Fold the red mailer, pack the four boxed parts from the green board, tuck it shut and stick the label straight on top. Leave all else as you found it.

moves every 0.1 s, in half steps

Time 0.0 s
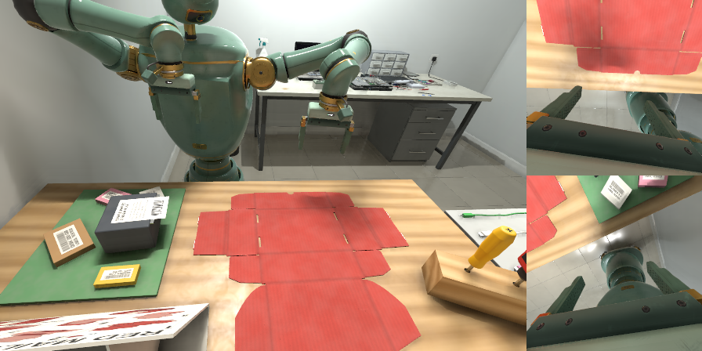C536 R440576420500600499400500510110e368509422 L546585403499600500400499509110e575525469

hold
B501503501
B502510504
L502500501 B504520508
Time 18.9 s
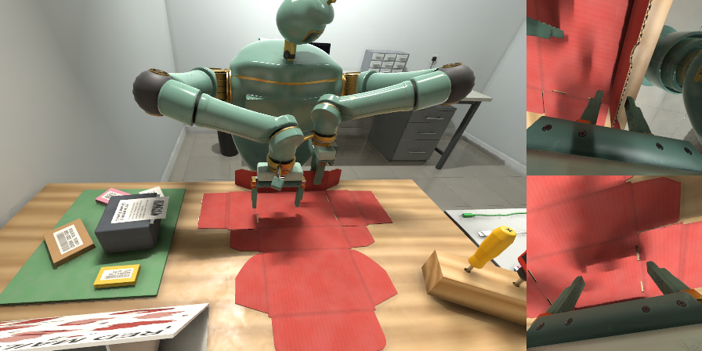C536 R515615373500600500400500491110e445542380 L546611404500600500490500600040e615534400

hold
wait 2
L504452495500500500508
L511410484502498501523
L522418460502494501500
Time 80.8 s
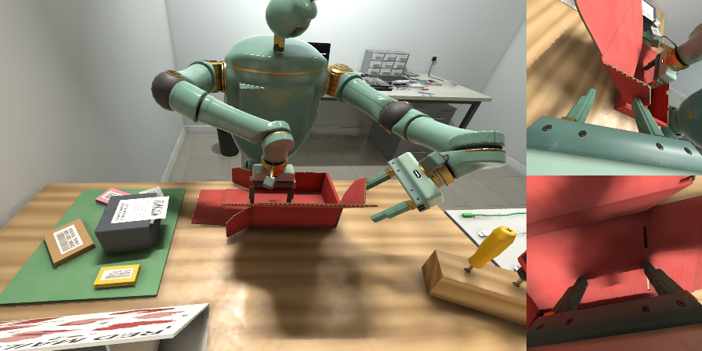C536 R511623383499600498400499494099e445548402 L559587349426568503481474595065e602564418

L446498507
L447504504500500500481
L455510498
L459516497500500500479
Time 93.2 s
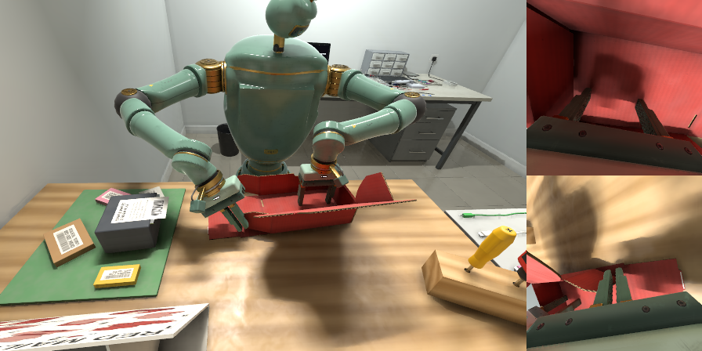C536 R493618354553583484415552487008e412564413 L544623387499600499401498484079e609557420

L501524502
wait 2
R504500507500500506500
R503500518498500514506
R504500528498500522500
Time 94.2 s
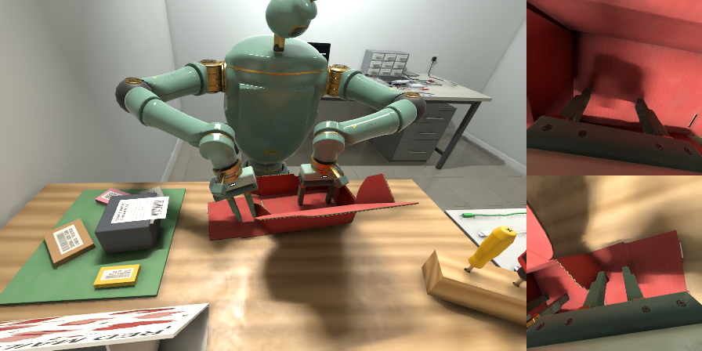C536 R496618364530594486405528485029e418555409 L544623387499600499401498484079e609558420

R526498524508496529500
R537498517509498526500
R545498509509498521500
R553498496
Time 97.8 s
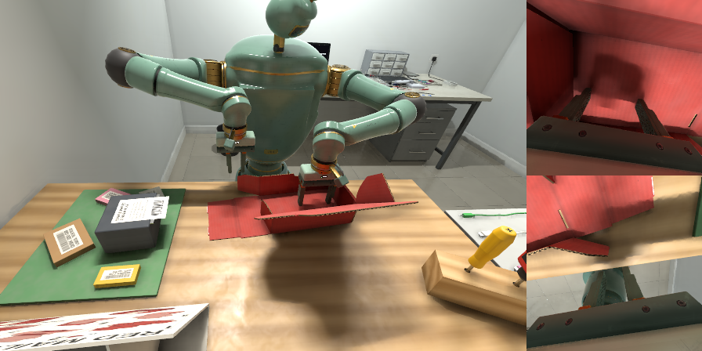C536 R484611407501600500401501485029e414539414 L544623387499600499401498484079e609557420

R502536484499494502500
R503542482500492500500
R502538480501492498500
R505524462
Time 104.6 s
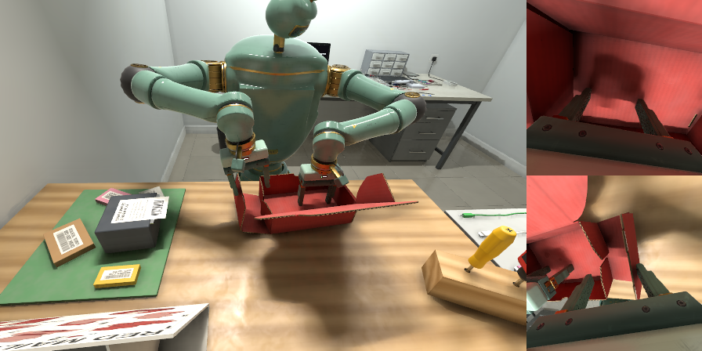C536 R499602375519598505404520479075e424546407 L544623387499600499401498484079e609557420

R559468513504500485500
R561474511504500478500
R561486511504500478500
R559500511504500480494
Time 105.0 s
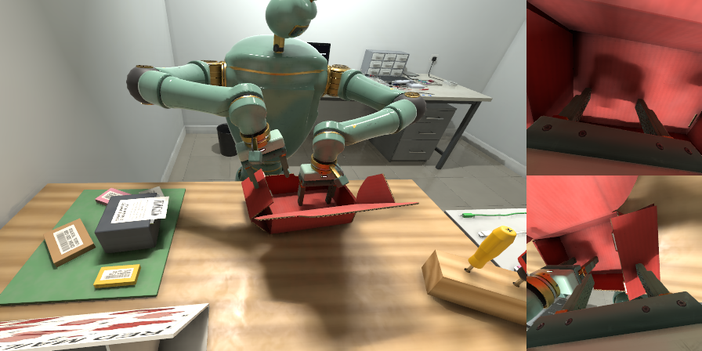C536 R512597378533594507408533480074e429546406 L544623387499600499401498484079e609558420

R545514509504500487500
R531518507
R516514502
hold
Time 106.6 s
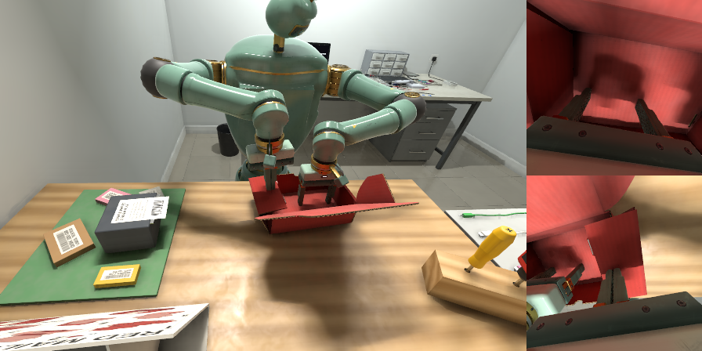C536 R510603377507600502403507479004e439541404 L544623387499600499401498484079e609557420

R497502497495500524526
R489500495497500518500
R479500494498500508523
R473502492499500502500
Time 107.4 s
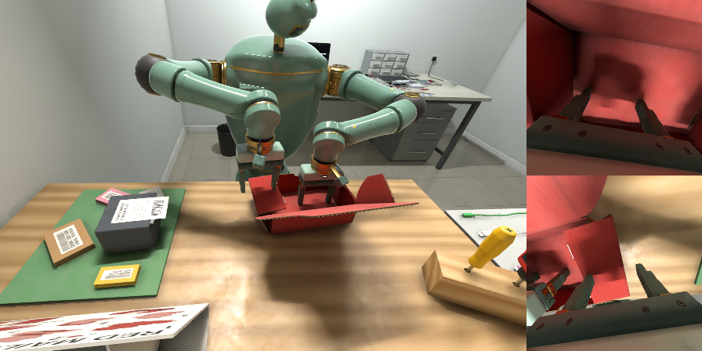C536 R501603376503600501402503478074e436539405 L544623387498600499401498484079e609557420

R499512498506500471496
R509512498508500465500
R516510501508500465489
R524508505507500475500
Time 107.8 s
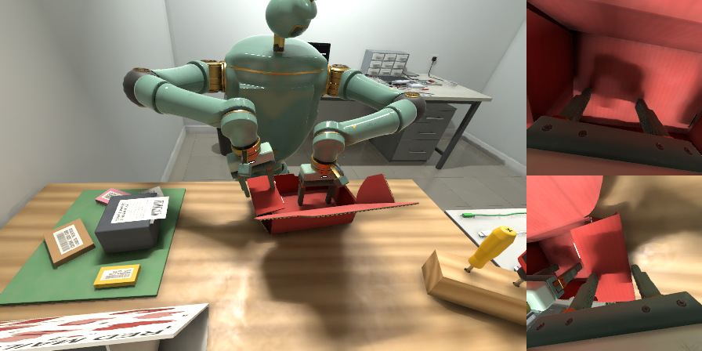C536 R504605376528596506406528479060e426548407 L544623387499600499401498484079e609557420

R531506507508500488493
R536504506508498494500
R531506507507498498503
R521508508506498510500
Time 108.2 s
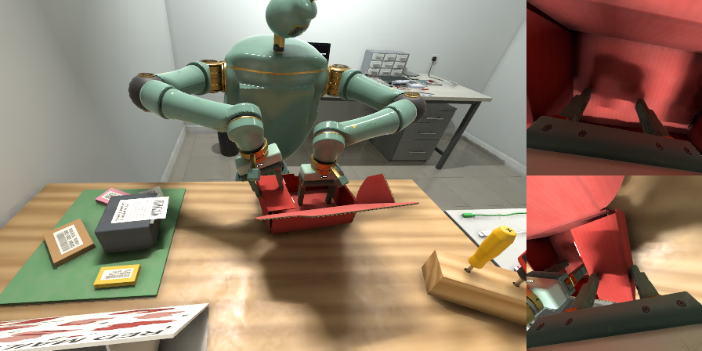C536 R510606378530595512407532480057e429551405 L544623387499600499401498484079e609557420

R510508507507498521500
R504508507509496519500
R500508506508496515500
R499510504509498513500
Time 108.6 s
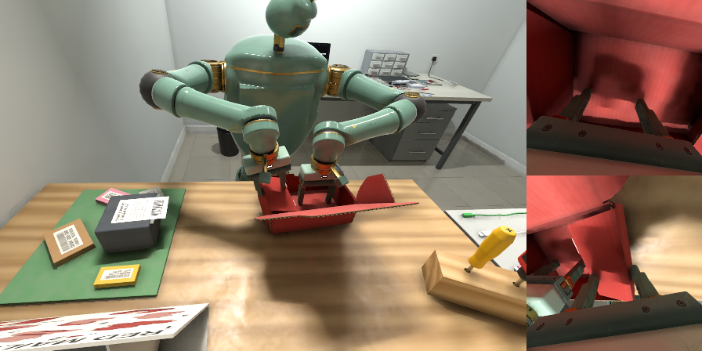C536 R511607379517597518404521479057e437548403 L544623387499600499401498484079e609557420

R499510504511498512500
R497510503511498512500
R497510503509498513497
R499512504509498513500
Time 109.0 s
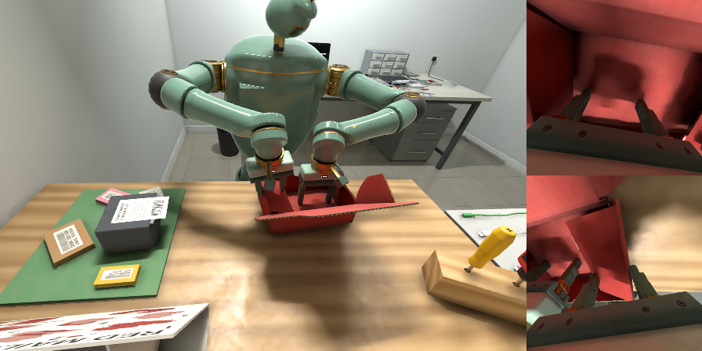C536 R511609380508596525403514479054e443547402 L544623387499600499401498484079e609557420

R498512506509498513500
R498512506509498513500
R497512503511498513496
R497512503511498513500
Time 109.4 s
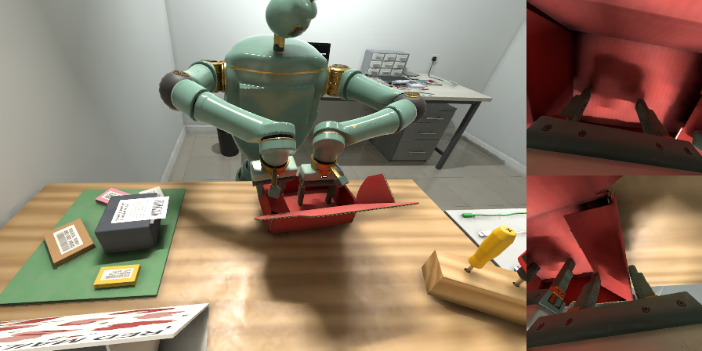C536 R510611382498595533402506479050e450548401 L544623387499600499401498484079e609557420

R496512505511500513492
R495514505511500512500
R495516505514500508490
R491514502512500503490
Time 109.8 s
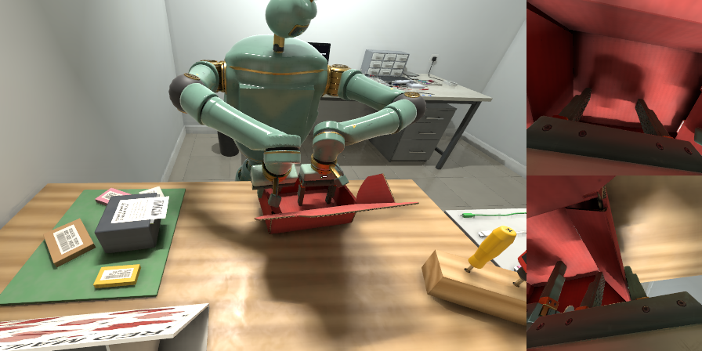C536 R508613382491591541402500479035e455549401 L544623387499600499401498484079e609557420

R494514500504500499490
R492508498500500500490
R490508497500500500490
R487508496500500500490
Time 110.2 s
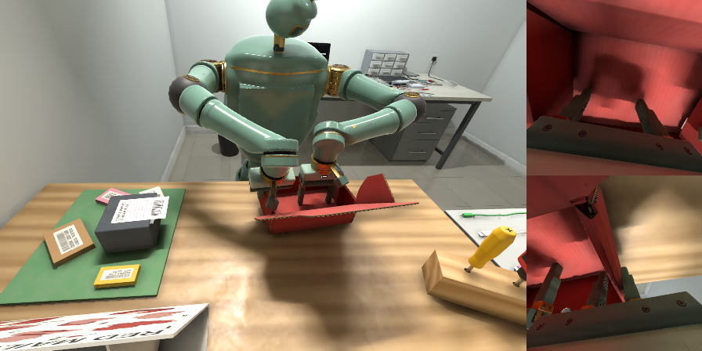C536 R507614382491590542402500478023e455550401 L544623387498600499401498484079e609557420

R487508496500500500490
R488504497500500500490
R490502497500500500490
R492502498500500500491
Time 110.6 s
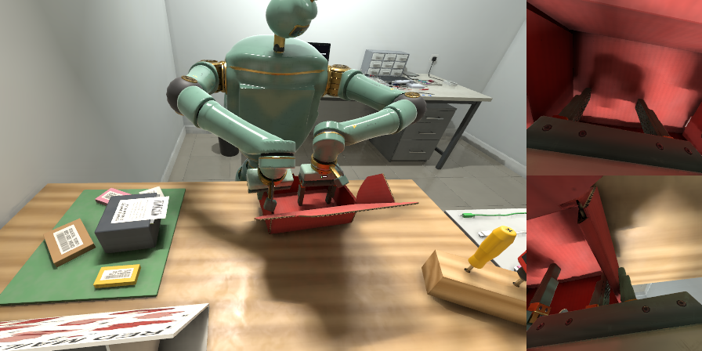C536 R506615382491590542402501478015e454550401 L544623387498600499401498484079e609557420

hold
R494504498
R494508498
R494522498499502502510
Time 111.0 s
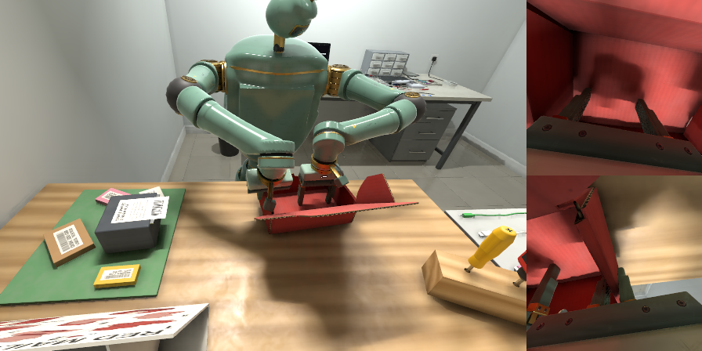C536 R506615382491590542402501478013e453550401 L544623387499600499401498484079e609557420

R494536498
R499540498499500502493
R499528498
R497528497
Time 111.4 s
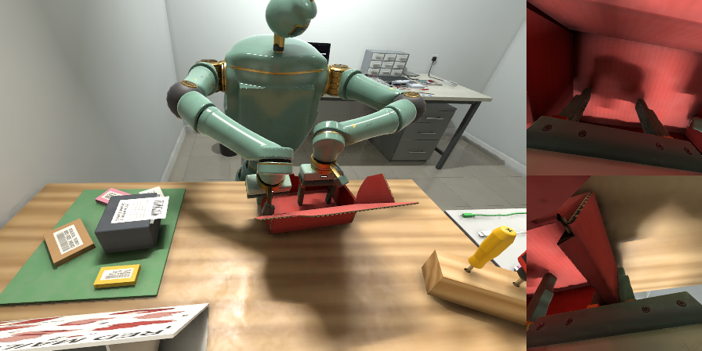C536 R506620382491592539402500479014e453553401 L544623387499600499401498484079e609558420

R496528499
R496528501
R495530503510500503486
R495530503
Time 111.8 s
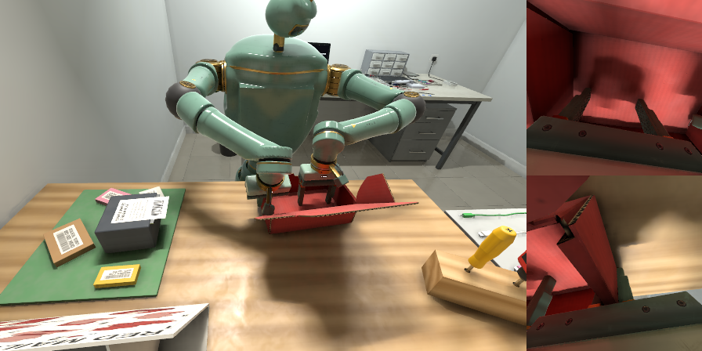C536 R505621381492593537402500478010e452554401 L544623387499600498401498484079e609558420

hold
hold
hold
hold
R497530503512502503510
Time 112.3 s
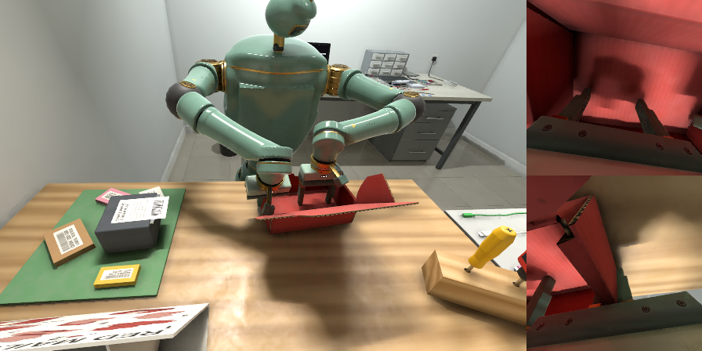C536 R505621381491593537403500478009e453554401 L544623387499600498401498484079e609558420

R497532503512502501504
R496532505
R496532505
hold
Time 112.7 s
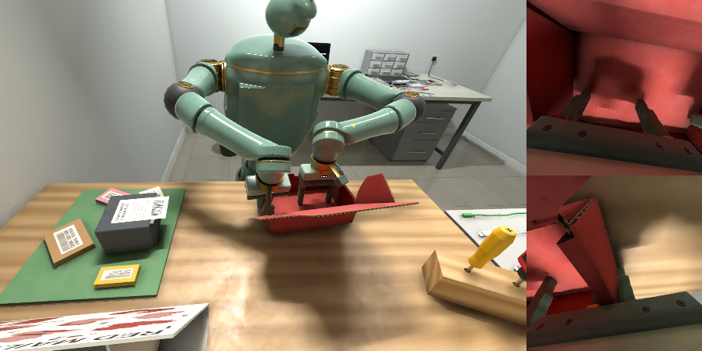C536 R506622381493594534402501478014e451554401 L544623387499600498401498484079e609558420

R494530507
hold
hold
R494532507
R494534507
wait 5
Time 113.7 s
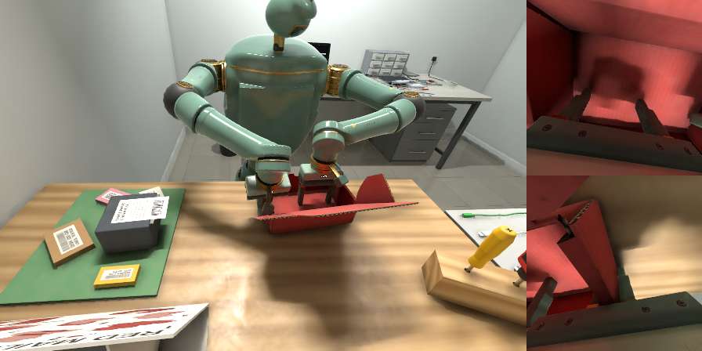C536 R506622381494594533402501478014e451554401 L544623387499600498401498484079e609558420

R493534509521502508486
hold
hold
hold
hold
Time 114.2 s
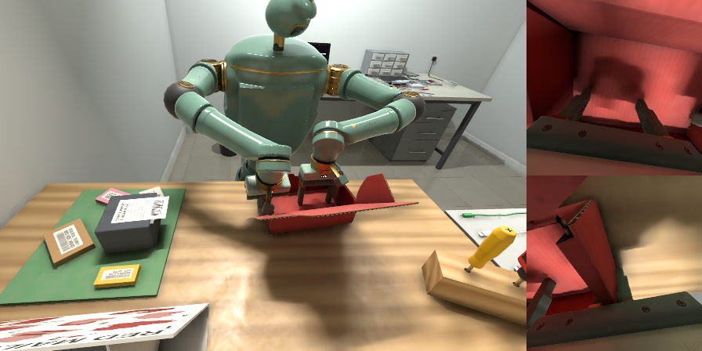C536 R505622381493594533402500478009e451554401 L544623387499600498401498484079e609558420

R497534510522502504504
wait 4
R493534509521500508500
hold
hold
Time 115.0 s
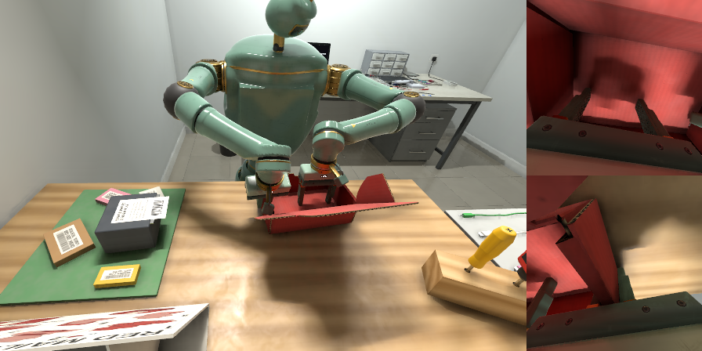C536 R506622381494594533402501478014e451554401 L544623387499600498401498484079e609558420

R493536509521500508486
hold
hold
hold
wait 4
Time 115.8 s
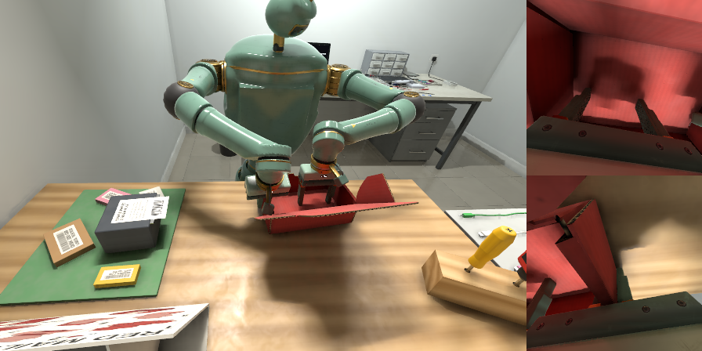C536 R505622381493594533402500478009e451554401 L544623387499600498401498484079e609558420

R497536510521502506510
R497536510521502506504
hold
hold
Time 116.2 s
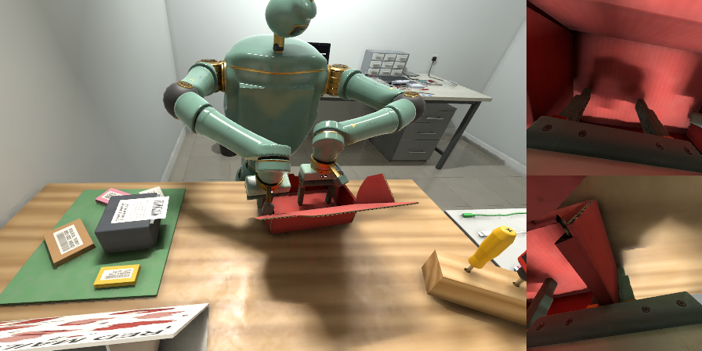C536 R506622381494594533402501479014e451554401 L544623387499600498401498484079e609558420

hold
hold
hold
hold
R493536510521500508486
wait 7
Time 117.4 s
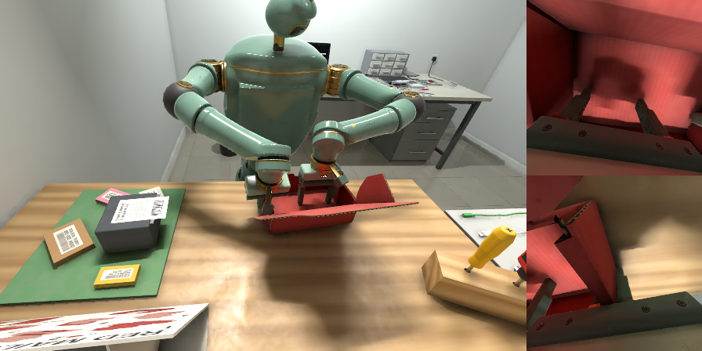C536 R505622380493594532402500478009e451554401 L544623387499600498401498484079e609558420

R497536512523500507510
R497536512523500507504
hold
R495536509521500506500
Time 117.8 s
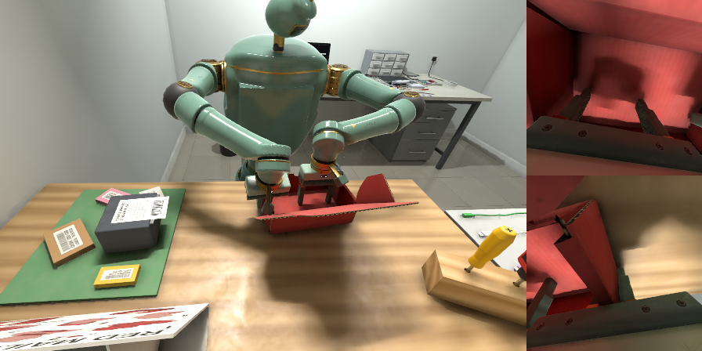C536 R506622381494594533402501479013e451554401 L544623387499600498401498484079e609558420

hold
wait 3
R493536510523500508486
hold
hold
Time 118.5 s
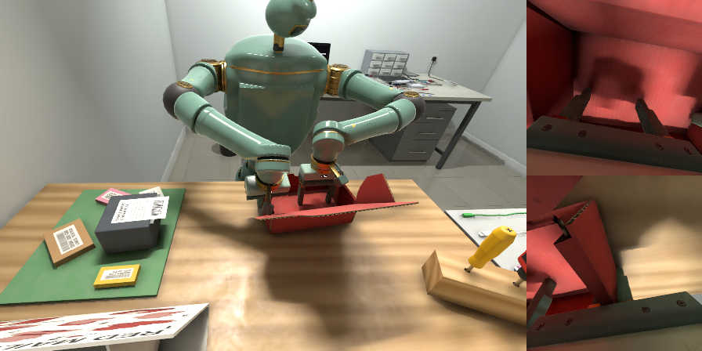C536 R505622380493594533402501478010e451554401 L544623387499600498401498484079e609558420

hold
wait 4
R497536510521500506510
R497536510521500506504
hold
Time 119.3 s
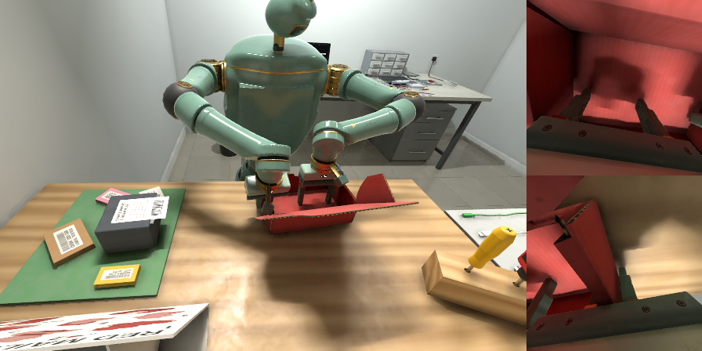C536 R506622380494594533402501479013e451554401 L544623387499600498401498484079e609558420

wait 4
R493536510
hold
hold
R493530510
R493524510
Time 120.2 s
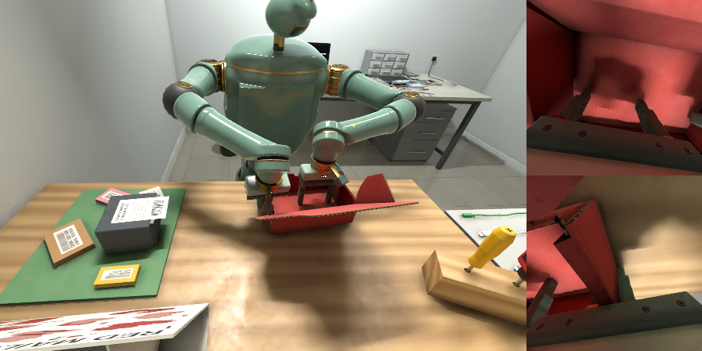C536 R506622381494594533402501479013e451554401 L544623387499600498401498484079e609558420

R493520509 L501524502
R495516509519500507486
hold
hold
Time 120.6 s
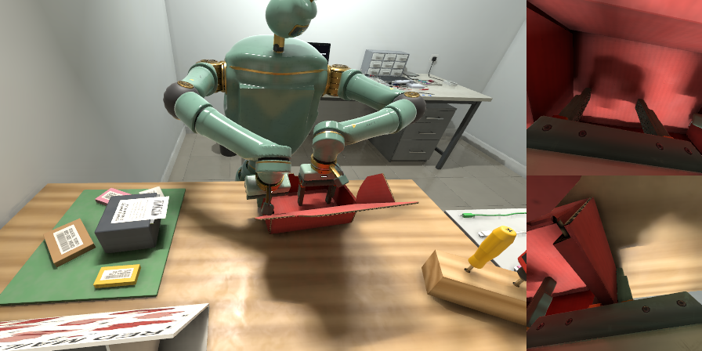C536 R505622381493593535402500479009e451554401 L544623387499600499401498484079e609558420

hold
hold
hold
hold
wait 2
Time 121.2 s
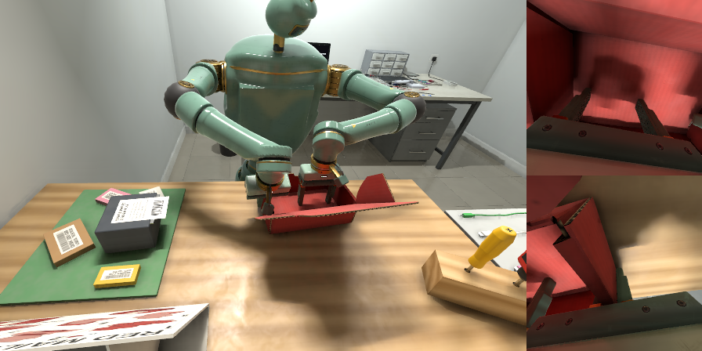C536 R505622381492593535402499479009e452554401 L544623387499600499401498484079e609558420

hold
R498522508
R498526508
R498528508
R498532508
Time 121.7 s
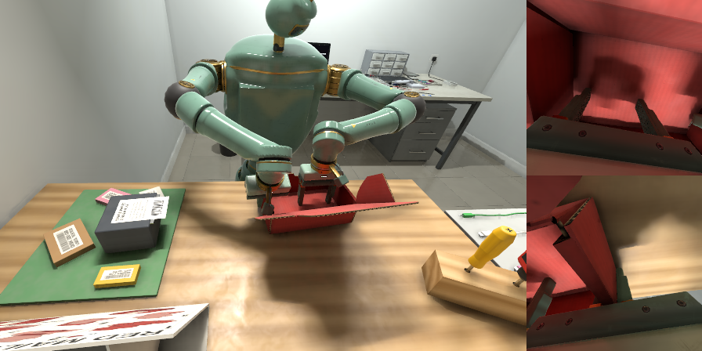C536 R505622381492593535402499479009e452554401 L544623387499600499401498484079e609558420

R498536508
R498538508
hold
hold
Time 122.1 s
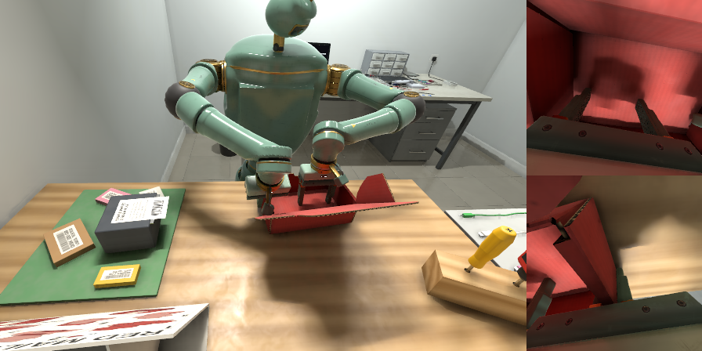C536 R505622381492593535402499479009e452554401 L544623387499600498401498484079e609558420

hold
hold
hold
hold
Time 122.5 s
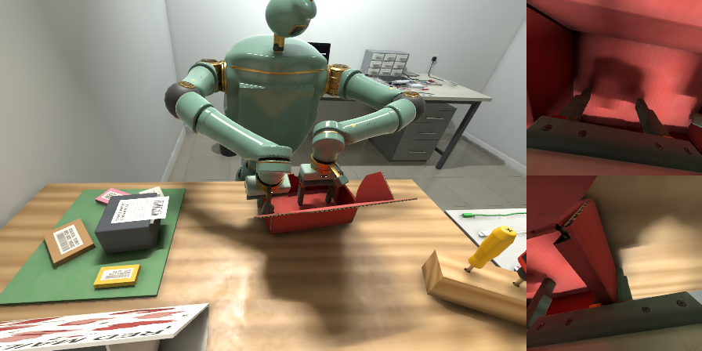C536 R505622381492594535402499479009e452554401 L544623387499600498401498484079e609558420

R497536510 L501524504 B501500500
R496536515 L497524510 B503499501
R493536523 L496524515503504497500 B506498503
R492536529518502503500 L494524521 B509498504
